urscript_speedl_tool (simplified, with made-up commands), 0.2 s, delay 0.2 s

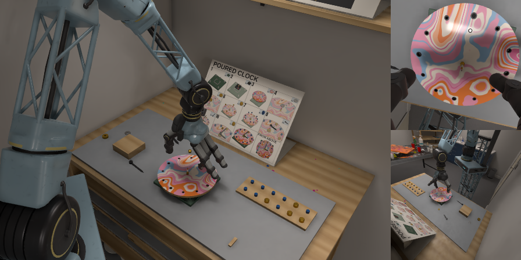R -12 792 917, -7 100 7, 86 10 -50, 104, tips 0 -69 176, 30 125 157, 0 58 178, -30 125 157. Camera 1778, 1 59 80, 100 -2 0

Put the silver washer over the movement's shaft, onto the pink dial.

speedl(in_tool([0.054, -0.149, 0.015, -0.01, 0.00, -0.18]), a=5)
rq_move(131)
set_thumb([0.000, 0.027, -0.001])
set_index([0.000, 0.000, 0.000])
set_middle([0.000, -0.033, -0.045])
set_ring([0.000, 0.000, 0.000])
